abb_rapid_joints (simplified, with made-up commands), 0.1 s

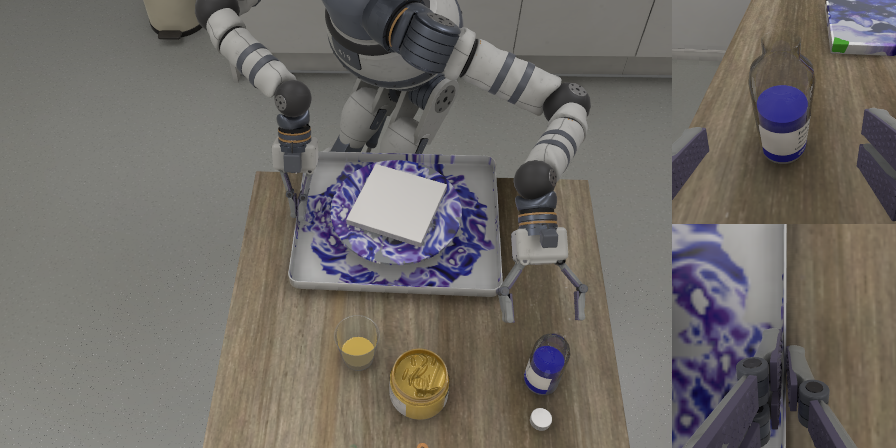R joints 123 -16 80 78 -99 -63 53, 407 223 33, 31 31 -90, 71 -71 0, 3. L joints 144 128 76 109 42 54 37, 278 730 107, 55 66 -50, 77 -64 0, 104. Torso joints 369. Camera 886 1008 1194, -35 -49 -80, -76 65 -6
T_ROB_R: MoveAbsJ [123.1,-15.8,79.7,77.5,-99.0,-62.7,53.4], v10, fine, tool0;
T_ROB_R: g_MoveTo 2.9;
T_ROB_L: MoveAbsJ [144.2,128.2,75.8,108.6,42.5,54.4,37.4], v10, fine, tool0;
T_ROB_L: g_MoveTo 104.5;
Set_torso [369.0];

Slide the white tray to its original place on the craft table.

T_ROB_R: MoveAbsJ [122.4,-14.7,79.5,72.9,-97.7,-61.9,48.6], v200, fine, tool0;
T_ROB_R: g_MoveTo 0.0;
T_ROB_L: MoveAbsJ [144.2,128.1,75.9,108.7,42.5,54.5,37.4], v10, fine, tool0;
